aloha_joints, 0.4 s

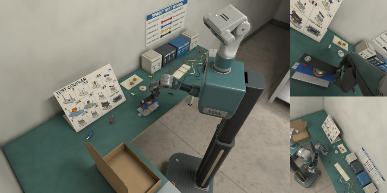R joints -9 16 -13 130 -17 -96 53, 391 -203 110, 0 1 -100, 77 -64 -1, 3, tips 18 33 107, 18 58 108, 6 44 68, -10 41 60, -21 40 54. Torso joints 806. Base. Camera 167 746 1113, 20 -66 -72, -96 -29 0
[-0.163, 0.273, -0.219, 2.277, -0.301, -1.678, 0.916, 0.03, 0.018, 0.033, 0.107, 0.018, 0.058, 0.108, 0.006, 0.044, 0.068, -0.010, 0.041, 0.060, -0.021, 0.040, 0.054, 0.806, 0.000, 0.000, 0.000]

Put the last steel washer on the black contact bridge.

[-0.165, 0.274, -0.219, 2.276, -0.301, -1.676, 0.917, 0.09, 0.018, 0.029, 0.107, 0.018, 0.062, 0.108, 0.006, 0.044, 0.068, -0.010, 0.041, 0.060, -0.021, 0.040, 0.054, 0.806, 0.000, 0.000, 0.000]
